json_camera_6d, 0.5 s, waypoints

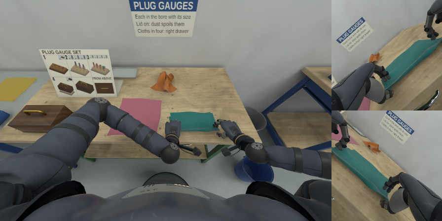R 285 108 612, -7 27 96, -17 -95 26, 25, tips 15 27 124, 24 67 125, 6 67 125, -10 41 65, -22 40 58. L 57 109 610, 6 28 96, -16 95 -26, 26, tips 15 -26 124, 24 -67 125, 6 -67 125, -10 -41 65, -21 -39 60. Base. Head 0 54. Camera 1492, 0 -58 -81
{"right": {"position": [0.285, 0.108, 0.612], "rotation": [-0.983, 0.149, -0.110, -0.172, -0.951, 0.256], "gripper": 0.025, "thumb": [0.015, 0.027, 0.124], "index": [0.024, 0.067, 0.125], "middle": [0.006, 0.067, 0.125], "ring": [-0.010, 0.041, 0.065], "little": [-0.022, 0.040, 0.058]}, "left": {"position": [0.057, 0.109, 0.610], "rotation": [0.986, 0.138, -0.097, -0.159, 0.951, -0.265], "gripper": 0.026, "thumb": [0.015, -0.026, 0.124], "index": [0.024, -0.067, 0.125], "middle": [0.006, -0.067, 0.125], "ring": [-0.010, -0.041, 0.065], "little": [-0.021, -0.039, 0.060]}, "base": [0.000, 0.000, 0.000], "head": [0.002, 0.949]}

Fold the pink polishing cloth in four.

{"right": {"position": [0.285, 0.105, 0.593], "rotation": [-0.983, 0.149, -0.110, -0.173, -0.951, 0.255], "gripper": 0.030, "thumb": [0.015, 0.024, 0.124], "index": [0.024, 0.069, 0.125], "middle": [0.006, 0.069, 0.125], "ring": [-0.010, 0.041, 0.066], "little": [-0.021, 0.039, 0.059]}, "left": {"position": [0.057, 0.106, 0.592], "rotation": [0.986, 0.138, -0.097, -0.160, 0.951, -0.265], "gripper": 0.030, "thumb": [0.015, -0.024, 0.124], "index": [0.024, -0.069, 0.125], "middle": [0.006, -0.068, 0.125], "ring": [-0.010, -0.041, 0.066], "little": [-0.020, -0.039, 0.059]}, "base": [0.000, 0.000, 0.000], "head": [0.001, 0.949]}
